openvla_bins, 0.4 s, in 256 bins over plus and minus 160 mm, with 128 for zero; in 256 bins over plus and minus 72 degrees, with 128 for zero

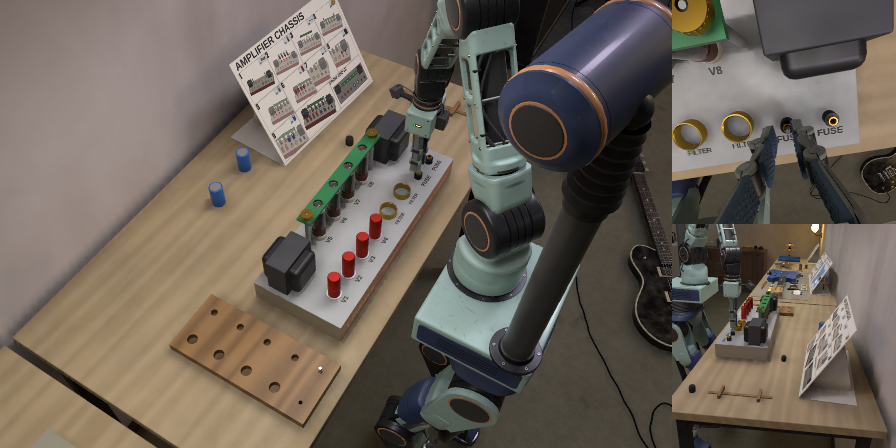R 196 -152 1503, 0 61 79, 43 -71 55, 20. Base. Camera 2040, 0 -62 -79

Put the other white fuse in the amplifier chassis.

76 146 86 128 129 129 37 128 128 128
